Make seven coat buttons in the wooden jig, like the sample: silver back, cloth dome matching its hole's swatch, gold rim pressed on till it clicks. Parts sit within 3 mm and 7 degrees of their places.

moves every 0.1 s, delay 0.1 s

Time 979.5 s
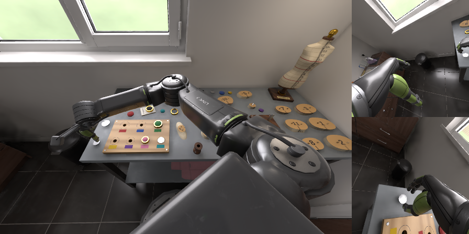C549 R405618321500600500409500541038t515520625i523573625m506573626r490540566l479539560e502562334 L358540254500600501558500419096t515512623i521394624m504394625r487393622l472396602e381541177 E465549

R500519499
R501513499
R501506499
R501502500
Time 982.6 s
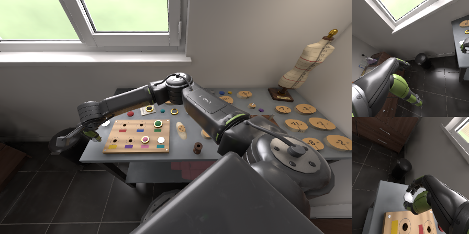C549 R412617321499600500409499541025t515527624i523567625m506567625r490543556l478542551e507561337 L358541254501600501558500419096t515512623i521394624m504394625r487393622l472396602e381541177 E465549

R535498501500499499500t501516496i499493498m500493498
R526500501t501517495i499492498m500492497
R517500500
R509499500
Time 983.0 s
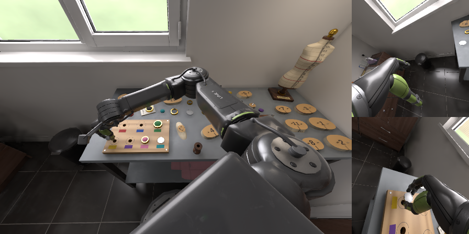C549 R426616322500600500409500541025t516527624i523566625m506567625r490543556l478542551e519559342 L358540254500600501558500419096t515512623i521394624m504394625r487393622l472396602e380541177 E465549

hold
R501499500
hold
hold
hold
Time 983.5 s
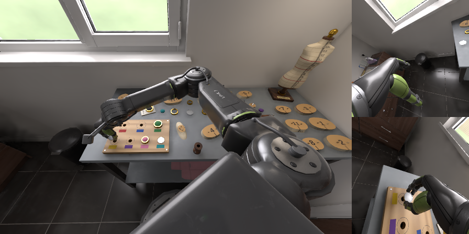C549 R428616322500600500409500541024t516527624i524567625m506567625r490543556l478542551e521559343 L358540254501600501558500419096t515512623i521394624m504394625r487393622l472396602e380541177 E465549

R501509499
R500518499
R500516500
R501509500
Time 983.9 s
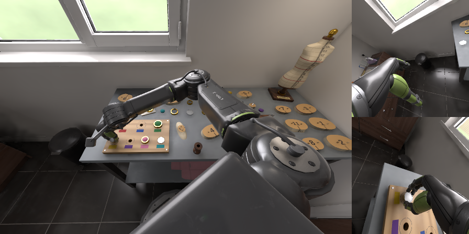C549 R428621322500600500409500541024t516527624i524567625m506567625r490543556l478542551e521562343 L358540254500600501558500419096t515512623i521394624m504394625r487393622l472396602e380541177 E465549

hold
hold
R501499500
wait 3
Rt500508498i499496499m500496499
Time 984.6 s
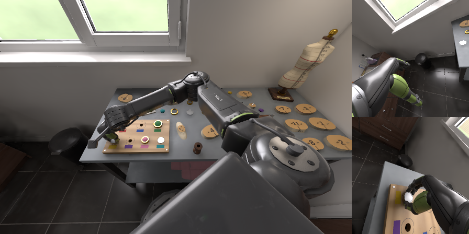C549 R428623322500600500409500541024t516527624i524567625m506567625r490543556l478542551e521563342 L358540254500600501558500419096t515512623i521394624m504394625r487393622l472396602e380541177 E465549

Rt500499500i500499500m500499500
Rt500498500i500502500m500502500
Rt500497500i500505500m500504500
Rt500496500i500506500m500506500r500499502l500499501
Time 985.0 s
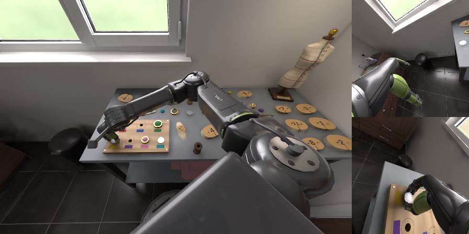C549 R428623322500600500409500541029t515524624i524568625m506568625r490543556l478542551e521563342 L358540254500600501558500419096t515512623i521394624m504394625r487393622l472396602e380541177 E465549

Rt500495500i500505500m500506500r500496504l501497503
Rt500497500m501503500r500499505l500499504
Rr500499503l500499503
Rr500501505l500501504
